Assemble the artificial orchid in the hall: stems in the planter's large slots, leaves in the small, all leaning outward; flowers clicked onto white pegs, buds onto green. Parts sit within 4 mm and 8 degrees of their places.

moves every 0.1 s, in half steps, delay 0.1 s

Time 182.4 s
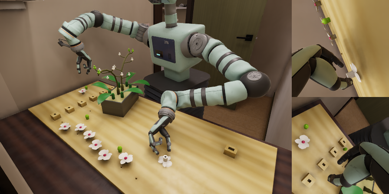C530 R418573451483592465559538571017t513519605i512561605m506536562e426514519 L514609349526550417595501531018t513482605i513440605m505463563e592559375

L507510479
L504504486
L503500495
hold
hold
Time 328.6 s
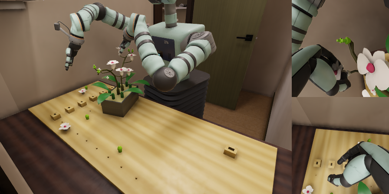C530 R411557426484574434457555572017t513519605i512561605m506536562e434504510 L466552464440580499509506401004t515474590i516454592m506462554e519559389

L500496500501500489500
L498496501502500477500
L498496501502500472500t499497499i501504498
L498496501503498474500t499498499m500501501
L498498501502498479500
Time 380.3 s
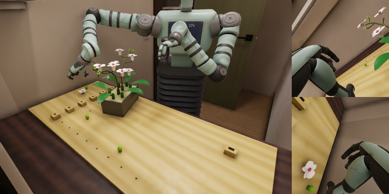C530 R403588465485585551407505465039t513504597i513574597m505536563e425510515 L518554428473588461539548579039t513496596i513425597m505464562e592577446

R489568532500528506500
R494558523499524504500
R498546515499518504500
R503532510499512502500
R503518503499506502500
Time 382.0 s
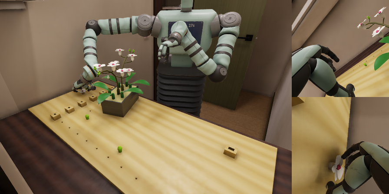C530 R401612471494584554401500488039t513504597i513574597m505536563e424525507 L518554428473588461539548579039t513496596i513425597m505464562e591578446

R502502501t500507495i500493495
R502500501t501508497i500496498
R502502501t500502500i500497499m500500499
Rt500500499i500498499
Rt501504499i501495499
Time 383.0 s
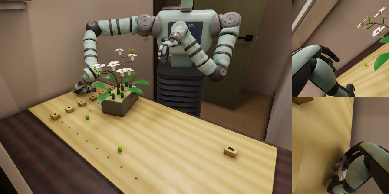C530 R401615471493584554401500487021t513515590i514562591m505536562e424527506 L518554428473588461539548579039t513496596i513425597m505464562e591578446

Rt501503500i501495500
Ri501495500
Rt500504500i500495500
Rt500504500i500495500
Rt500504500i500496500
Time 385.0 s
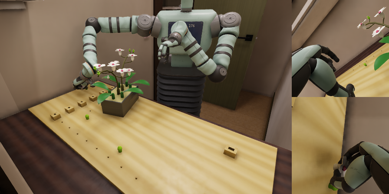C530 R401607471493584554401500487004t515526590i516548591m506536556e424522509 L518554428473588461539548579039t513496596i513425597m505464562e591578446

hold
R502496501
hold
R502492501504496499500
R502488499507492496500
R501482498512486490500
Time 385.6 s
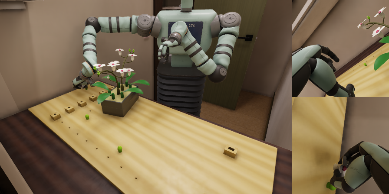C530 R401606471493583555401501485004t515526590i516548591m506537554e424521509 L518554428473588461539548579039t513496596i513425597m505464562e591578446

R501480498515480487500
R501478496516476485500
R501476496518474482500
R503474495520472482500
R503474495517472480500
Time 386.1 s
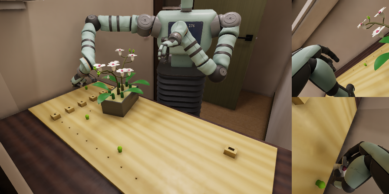C530 R400601470491575566408519467004t515526590i516548591m506537554e424519510 L518554428473588461539548579039t513496596i513425597m505464562e591578446

R504474493517472479500
R504472491515472479500
R505472490515474479500
R506472492514474477500
R506474492512472476500
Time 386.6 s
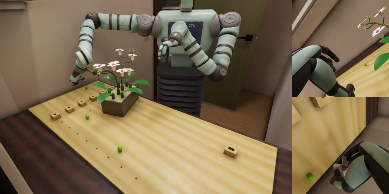C530 R401594468487566574425542449004t515526590i516548591m506537554e424516511 L518554428473588461539548579039t513496596i513425597m505464562e591578446

R507474490510472476500
R509472489510474476500
R509472489509474474500
R511472487509474473500
R511472487507474473500
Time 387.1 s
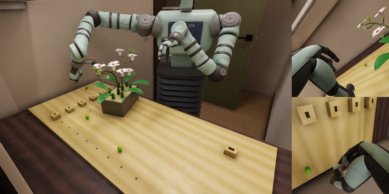C530 R402588465483563576453562438004t515526590i516548591m506537554e425513512 L518554428473588461539548579039t513496596i513425597m505464562e591578446

R513472486504474472500
R515472485504476472500
R515472485504476472500
R516472485502476470500
R518472484499476469500
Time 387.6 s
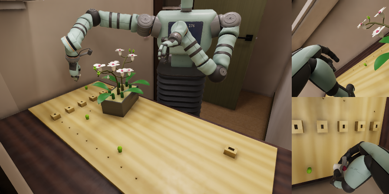C530 R406581460482564574487574433004t515526590i516548591m506537554e425512511 L518554428473588461539548579039t513496596i513425597m505464562e591578446

R518472482497478470500
R520474482496478470500
R520474484496478470500
R522474483494478471500
R524474481491480469500
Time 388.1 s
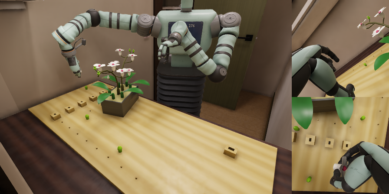C530 R410575455486571569523570432004t515526590i516548591m506537554e425512509 L518554428473588461539548579039t513496596i513425597m505464562e591578446

R524476481489480470500
R526476480487480470500
R528478482485480471500
R528478482484480473500
R528480482482480474500
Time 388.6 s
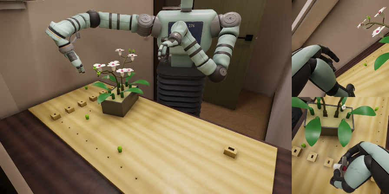C530 R417569448495582557554550433004t515526590i516548591m506537554e425513507 L518554428473588461539548579039t513496596i513425597m505464562e591578446

R530480481480480474500
R530482483479480477500
R532482482477480478500
R532484482476480480500e498514499
R532486482474480481500e495538504 Le501496498
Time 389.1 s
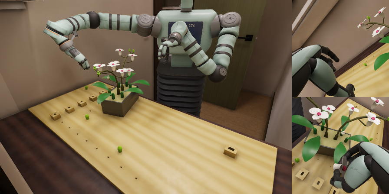C530 R425565442505592540576523439004t515526590i516548591m506537554e425514506 L518554428473588461539548579039t513496596i513425597m505464562e591578446

R533488484472480483500e496550507 Le501498498
R532490487471480485500t501503499i501495498e497546505
R532488487469478488500e498536507 Le500500500
R532490489469478492500e498528509
R534494488469478494500 Le496506499
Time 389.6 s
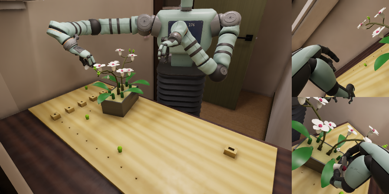C530 R434563437512598515588496453004t515526590i516547591m506537554e424524508 L518555428473588461539548579039t513496596i513425597m505464562e592577446

R533490486469478494500
R532492489470478496500
R533496491468478499500
R531496491470478503500
R531498491470478504500
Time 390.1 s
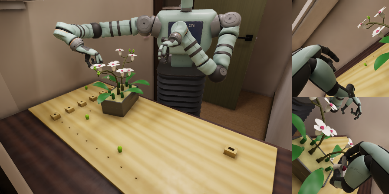C530 R442562432514598488596483476004t515526590i516547591m506537554e424529511 L518554428473588461539548579039t513496596i513425597m505464562e591578446

R531498491470478504500
R531498493469478507500
R532502495469478509500
R530504496472478512500
R528504496472480512500
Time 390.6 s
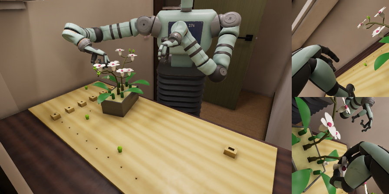C530 R450563429513592464599487501004t515526590i516547591m506537554e425536512 L518554428473588461539548579039t513496596i513425597m505464562e591578446

R525504499475482513500
R521506500481484512500
R515508502486488508500
R511512501491494505500
R509516502
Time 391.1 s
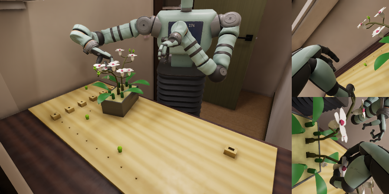C530 R455565428510585448599499517004t515526590i516547591m506537554e426542514 L518554428473588461539548579039t513496596i513425597m505464562e591578446

hold
R503500503
hold
hold
R502500501501500502500
R501504504503500503500
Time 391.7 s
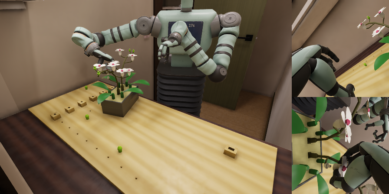C530 R456568428510585448598499517005t515525591i516548592m506537554e426544514 L518554428473588461539548579039t513496596i513425597m505464562e591578446

R501504504
R502502501
R504502501
R504502501
hold
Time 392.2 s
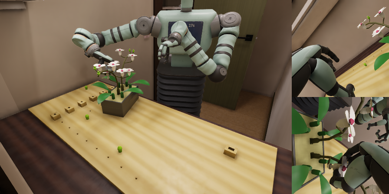C530 R456570428509586449598500517005t515525591i516548592m506537554e426544514 L518554428473588461539548579039t513496596i513425597m505464562e591578446

R502500501
R502502501
R502502501
hold
hold
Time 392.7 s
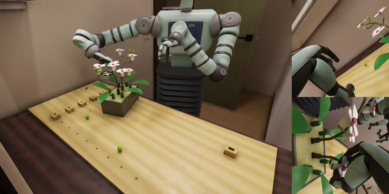C530 R456571428509586449598500517005t515525591i516548592m506537554e426545514 L518554428473588461539548579039t513496596i513425597m505464562e591578446

hold
R501500504498500501500t500507497i501492496
R501504504496500499500t501512495i502488493
R501508504t501514493i502486491
R501510502m500500499
R502508501t502515493
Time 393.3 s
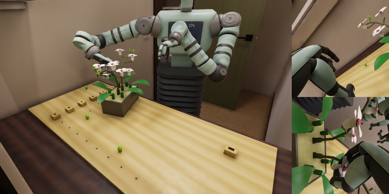C530 R455572428509585447598500517004t515526590i516547591m506537554e427546515 L518554428473588461539548579039t513496596i513425597m505464562e591578446

R502508499
R502508499t502514494
R504506499
R504498499
R506492500
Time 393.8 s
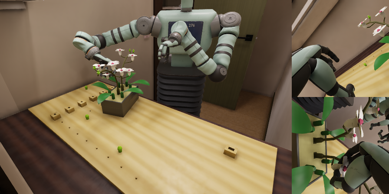C530 R455573428509585448598500517004t514526590i516547591m506537553e427547515 L518554428473588460539548579039t513496596i513425597m505464562e592577446

R506490500
L503496503
hold
hold
hold
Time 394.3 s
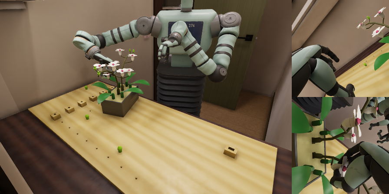C530 R456572428509585448598500517004t515526590i516548592m506537553e427546515 L518554428473588461539548579039t513496596i513425597m505464562e591578446

hold
R501496502t501507497i501493496
R501498504t500499500i500499500
Ri500501500
Rt500498500i500502500
Rt500498500i500502500
Rt500496500i500503500
Rt499491500i499511499m500499504
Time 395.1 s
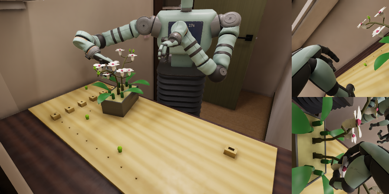C530 R455572428509585448598500517008t515524591i516550592m506537553e427546515 L518554428473588461539548579039t513496596i513425597m505464562e591578446

Rt498488500i498515499m500500505
Rt498485504i497518501m500500505
Rt499487507i498516505m500500505
Rm500500504
Rt500497502
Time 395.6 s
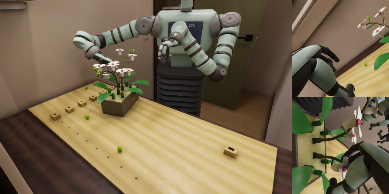C530 R455572428509585448598500517033t513507594i513570594m506537559e427546515 L518554428473588461539548579039t513496596i513425597m505464562e591578446

Rm500500502
R502494501
R504480499
R501462498
R486448496499498502500
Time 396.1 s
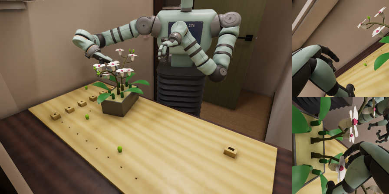C530 R455569428509585448598500517039t513504596i513575597m506537562e426545515 L518554428473588461539548579039t513496596i513425597m505464562e591578446

R467444493495498504500
R441460484487498506500
R419482473481496507500
R414510462485498506500
R422532454
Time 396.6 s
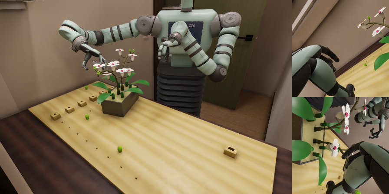C530 R440561422507579440598506520039t513504596i513575597m506537562e425540511 L518554428473588460539548579039t513496596i513425597m505464562e591578446

R443546448502502501500
R466554445510502497500
R484548452513504496500
R497538461514504498500
R505526474510502499500
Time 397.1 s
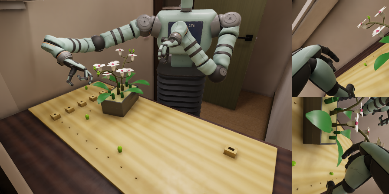C530 R428574409509583445598502519039t513504596i513575597m506537562e430545493 L518554428473588461539548579039t513496596i513425597m505464562e591578446

R506514486506502498500
R505504494
hold
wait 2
Rt500498502i500502503m499500504
Rt500494506i502507507m499504519
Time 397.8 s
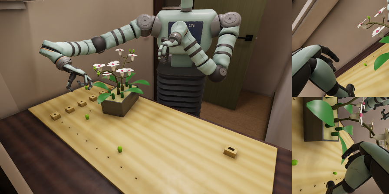C530 R429577406509585448598500518039t513504596i513575597m506537562e433545486 L518554428473588461539548579039t513496596i513425597m505464562e591578446

Rt503489507i504509508m499524537
Rt501489505i506509505m500544537
Rt501491502i505507501m499544524
Rt498496500i504504499m502532507
Rt499498500m501517501
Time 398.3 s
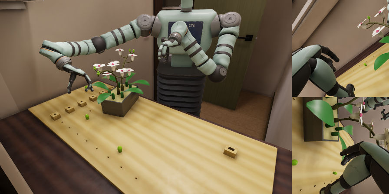C530 R429577406509585448598500518076t514491604i518588605m504573605e433545486 L518554428473588461539548579039t513496596i513425597m505464562e591578446

hold
Rm501504500
R502498501t500503501i500498500m500498499
R502508501501504502500t500508501i500493500m500491499
R502522501501508502500t500513501i500490500m500489500
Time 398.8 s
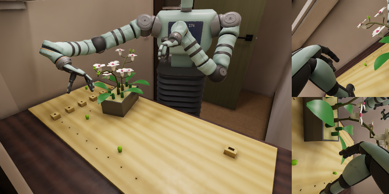C530 R429577406509585448598500518081t513490603i520585606m505589606e433545486 L518554428473588461539548579039t513496596i513425597m505464562e591578446

R503540503502512499500t500513500m500488500
R503556503502516499500t499511500i500492499m500488500
R502564501502518501500t499511500i500490500m500488500
R502564501502518501500t500513500i500489500m500488500
R505554503501516502500t500506500i500490500m500495500
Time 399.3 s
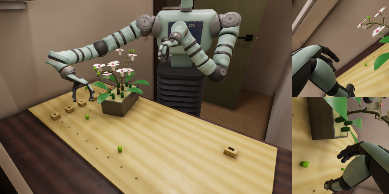C530 R429590405503586449600500505051t513507605i520571606m505571605e434552489 L518554428473588461539548579039t513496596i513425597m505464562e591578446

R505542503501512502500t500504500i500495500m500495500
R503528503500508500500t500499500i500499500m500499500
R502518501500504500500t500506499i500497499m500496499
R502506501500502500500t500501500i500499500m500498500
Rt500505499i500497499m500497499
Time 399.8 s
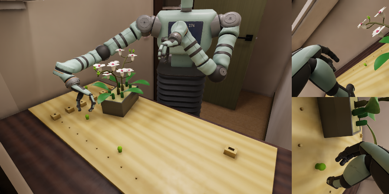C530 R429602406497586450600500495036t513515605i520562605m505563605e436558492 L518554428473588461539548579039t513496596i513425597m505464562e591578446

Rt501512498i500494499m500494499
Rt500501500i500501500m500500501
Rt500497501m500501501
hold
hold
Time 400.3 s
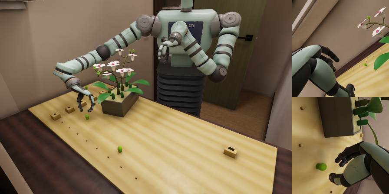C530 R429602406497586450600500495027t513520604i520560605m505560605e436559492 L518554428473588461539548579039t513496596i513425597m505464562e591578446

Rt500499500
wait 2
R503506503
R503518503502502499500
R503522503
R503522503
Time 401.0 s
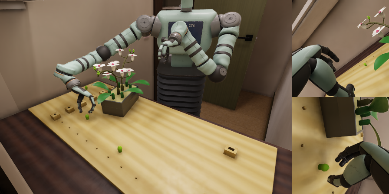C530 R429605406497587450600500494032t513517605i520562605m505561605e437559491 L518554428473588461539548579039t513496596i513425597m505464562e591578446

R502518501
R502514501
hold
hold
Rt500503500i500498500m500497500
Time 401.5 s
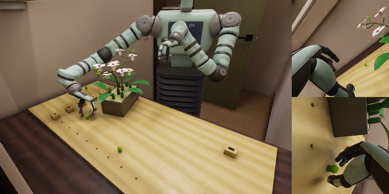C530 R429610406497587451600500494032t513517605i520562605m505561605e438561490 L518554428473588461539548579039t513496596i513425597m505464562e591578446

Rt500505500i500495500m500495500
Rt500505500m500495500
Rt500505500i500495500m500495500
Rt500505500i500495500m500495500
Rt500504500i500495500m500495500
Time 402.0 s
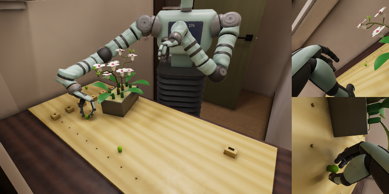C530 R429610406497587451600500494020t513523605i520556605m505555605e438561491 L518554428473588461539548579039t513496596i513425597m505464562e591578446

Rt500504500i500495500m500495500
Rt500504500i500495500m500494500
Rt500505500i500495500m500494500
Rt500500499i500500499m500494500
Rt500503499i500498499m500499499
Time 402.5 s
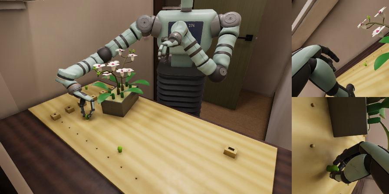C530 R429610406497587451600500494010t513526605i520551606m505548606e438561491 L518554428473588461539548579039t513496596i513425597m505464562e591578446

Rt501508498i499496499m500498498
Rt501510498
R502492501
R502488501t500507498m500497499
R502482501i499495498
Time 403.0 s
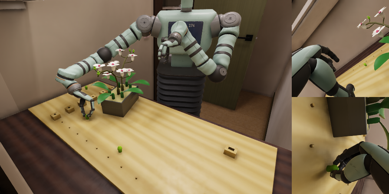C530 R429609406497587451600500494009t513528605i520551606m505548605e438561491 L518554428473588461539548579039t513496596i513425597m505464562e591578446

R502478501
R502476501
R503478503
R503484503
hold
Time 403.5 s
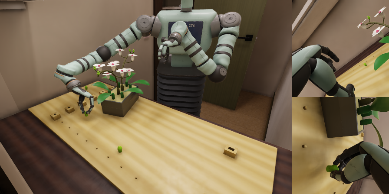C530 R429604406497587451600500494009t513528605i520551605m505547605e437560492 L518554428473588461539548579039t513496596i513425597m505464562e591578446

hold
hold
R501482502
R499464504498502501500
R496448507494508502500
R490438509488516503500
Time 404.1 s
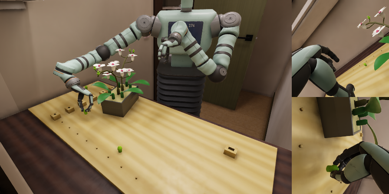C530 R429601406497587450600500494009t513528605i520551605m505547605e436558493 L518554428473588461539548579039t513496596i513425597m505464562e591578446

R490428509482522503500
R490416509480526504500t501508497m500497498
R495406506482526503500t501509497i499494498
R502402501485526500500t501510497
R513402496489526497500e482458524
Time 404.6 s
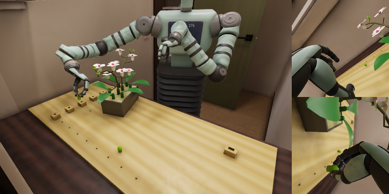C530 R425580407482578441596501473008t513528604i520551605m505547605e430553506 L518554428473588461539548579039t513496596i513425597m505464562e591578446

R523402491493524496500t501508498i499495498
R533404491496524495500t501509498
R544406487502522493500t501508498
R554410486506520492500t501506498i499495499m500498499
R560418485510520491500
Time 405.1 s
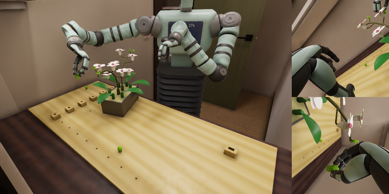C530 R432554405471577443587496451008t513528604i520551605m505547605e425539509 L518554428473588460539548579039t513496596i513425597m505464562e592578446

R565430486514518490500
R565444488514514492500
R558464492514510492500
R548484494512508492500
R529502498509504495500
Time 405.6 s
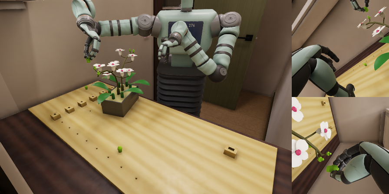C530 R448539401469585457578497438009t513528604i520551606m506547605e426526499 L518554428473588461539548579039t513496596i513425597m505464562e591578446

R513512501
R504506501502500499500
hold
hold
hold
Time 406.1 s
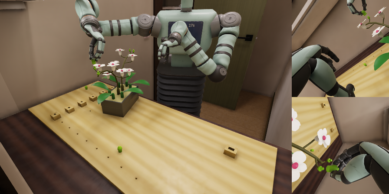C530 R451540401470588462577499436009t513528604i520551606m506547605e426526496 L518554428473588461539548579039t513496596i513425597m505464562e591578446

R501502504499502496500
R498508507500502492500
R498506507
R501504504499500498500
R502502501
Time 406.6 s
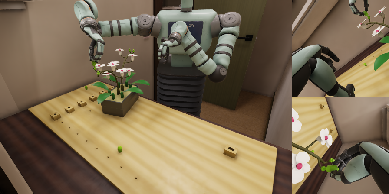C530 R451542402473589462576496436009t513528604i520551606m506547605e426527497 L518554428473588461539548579039t513496596i513425597m505464562e591578446

R504502499
hold
R502500499
R501502502
R503504503
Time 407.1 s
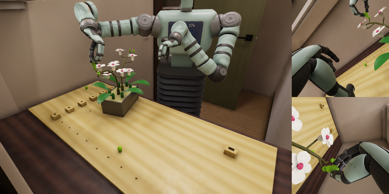C530 R451544401474589462576495436009t513528604i520551606m506547605e426527497 L518554428473588461539548579039t513496596i513425597m505464562e591578446

R503502503
R503498503
hold
hold
R502498501498500499500t501509498i499494498
R501500502t502514496i499492497m499495499
